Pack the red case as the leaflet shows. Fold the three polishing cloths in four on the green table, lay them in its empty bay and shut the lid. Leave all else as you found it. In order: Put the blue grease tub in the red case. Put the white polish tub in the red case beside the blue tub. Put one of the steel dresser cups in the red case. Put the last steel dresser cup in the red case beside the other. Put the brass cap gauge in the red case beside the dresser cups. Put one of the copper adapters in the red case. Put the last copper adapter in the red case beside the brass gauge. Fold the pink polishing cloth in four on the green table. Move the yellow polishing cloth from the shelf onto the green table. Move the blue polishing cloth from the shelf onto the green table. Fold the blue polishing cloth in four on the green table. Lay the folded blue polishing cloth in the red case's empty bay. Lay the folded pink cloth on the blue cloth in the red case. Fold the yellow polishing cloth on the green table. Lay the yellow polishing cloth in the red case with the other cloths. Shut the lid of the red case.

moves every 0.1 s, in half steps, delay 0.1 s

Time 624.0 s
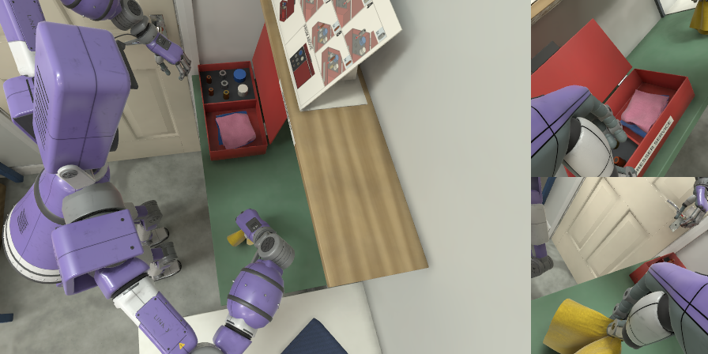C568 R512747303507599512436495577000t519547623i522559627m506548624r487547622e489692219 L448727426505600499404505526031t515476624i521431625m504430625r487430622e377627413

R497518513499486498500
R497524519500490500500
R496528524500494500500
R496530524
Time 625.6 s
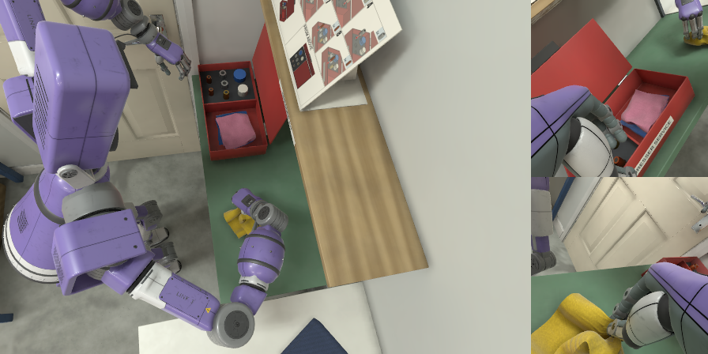C568 R508768326504599511429495570000t519547623i522559627m506548624r487547622e501707239 L448727426505600499404505526031t515476624i521431625m504430625r487430622e377628413

R495514530499500502500
R495512530498500501500
R495514530498500501500
R496512526499500502500
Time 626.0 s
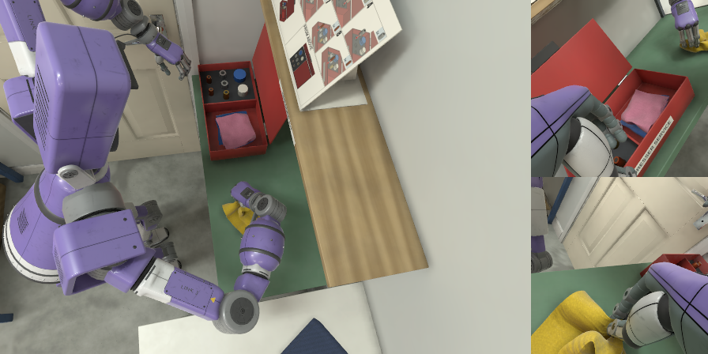C568 R507771333502600509429495570000t519547623i522559627m506548624r487547622e504709246 L448727426505600499404505526031t515476624i521431625m504430625r487430622e378628413

R495508520
R497506513
R500504506
hold
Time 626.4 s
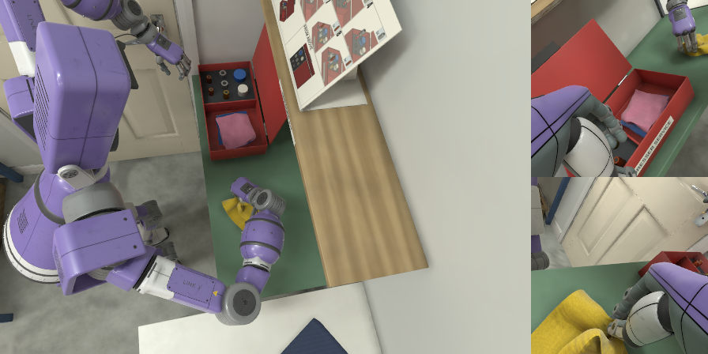C568 R506772336502600509429495570000t519547623i522559627m506548624r487547622e504710249 L448727426505600499404505526031t515476624i521431625m504430625r487430622e378628413

hold
Rt501533479
Rt499521488i498483492m499499498r500507501
Rt497493499i499502498m499515501r499517501
Rt496473502i499515499m499522502r500525500
Rt496469502i500516499m499527502r501517500
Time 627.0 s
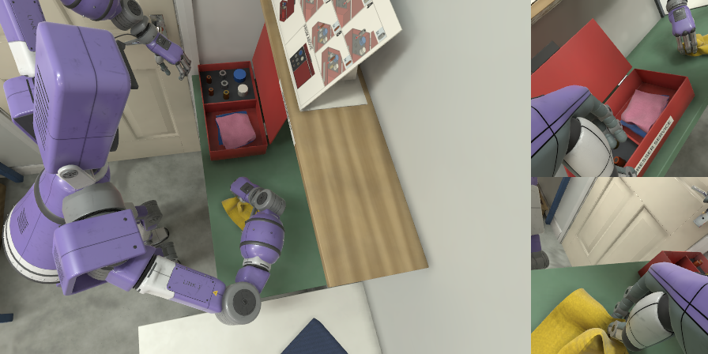C568 R506772336502600509429495570006t517540623i521563625m505560625r486563623e504710249 L448727426505600499404505526031t515476624i521431625m504430625r487430622e377628413

Rt497474501i500515500m499519500r501509499
Rt499491500i500505500m499507500r500506499
Rt500499500m500501500
Ri500498500r500503500
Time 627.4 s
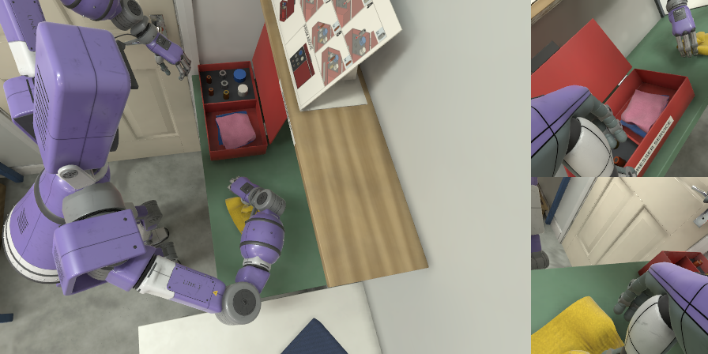C568 R506772336502600509429495570043t515518624i521575625m504576625r487576622e504710249 L448727426505600499404505526031t515476624i521431625m504430625r487430622e377628413

Rm500499500
Rt500501500
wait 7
R500494500t500505500i500495500m500495500r500495500
R498486501
R498474501498502501500t500505500i500495500m500495500r500495500
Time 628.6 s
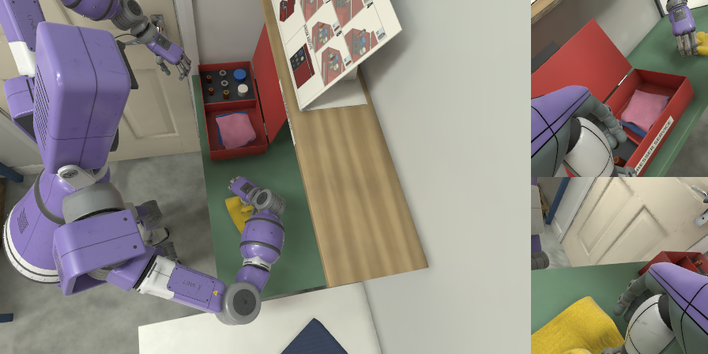C568 R506771336502600509429495570036t515521624i521572625m504573625r487573622e504709248 L448727426505600499404505526031t515476624i521431625m504430625r487430622e377628413

R500468500498504501500t500504500i500496500m500496500r500496500
R501464498500506500500t500508498i500495499r500494500
R502466491500510500500t500501500i500499500r500498500
R504472483499518502500t500507498i500496499m500498499
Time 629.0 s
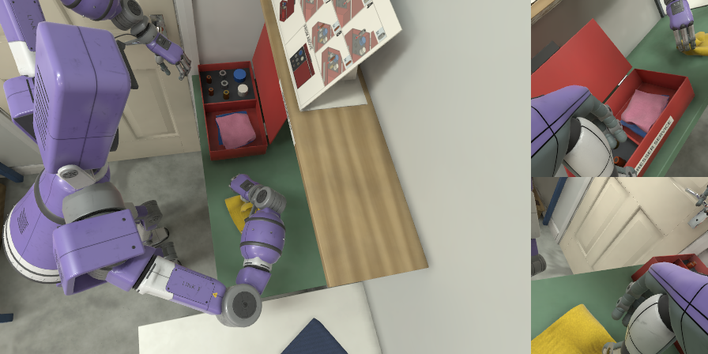C568 R506764335502600508432495573024t515528623i521566625m504568625r487567622e505706246 L448727426505600499404505526031t515476624i521431625m504430625r487430622e377628413

R506478476497524503500t501516496i500491498m500495499e491476465
R509484471499528502500t500501500i500499500m500499500
R510486466499532502500t500492502i500505501m500502501
R509488464497534503500
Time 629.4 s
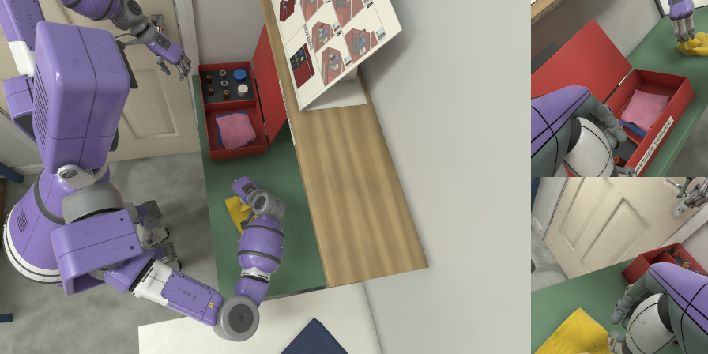C568 R508760330502600507446495584014t515535622i521563624m504565625r487568622e501702237 L448727426505600499404505526031t515476624i521431625m504430625r487430622e377628413

R511486464496534501500
R510488466496532501500
R509488464499534502500
R509488464499532502500
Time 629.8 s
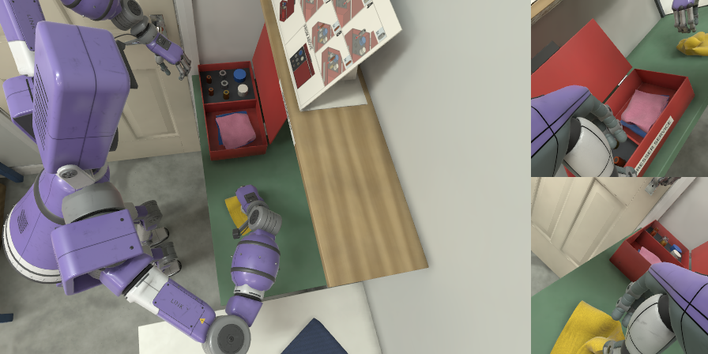C568 R510757321502600504472497596026t515526624i521567625m504567625r487568622e496698228 L448727426505600499404505526031t515476624i521431625m504430625r487430622e377628413

R509488464496532501500
R510486466496534501500
R510486466497532503500
R510488466499530502500
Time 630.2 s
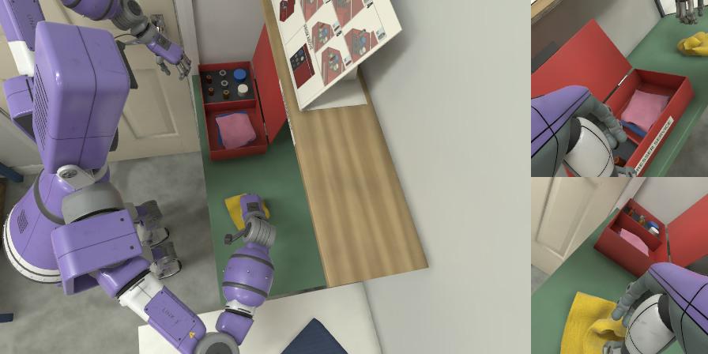C568 R512754315501600501493499600026t515526624i521567625m504567625r487568622e491694220 L448727426505600499404505526031t515476624i521431625m504430625r487430622e377628413

R510488468498530501500
R506492476498522501500
R504494484498514501500
R502498493498508501500
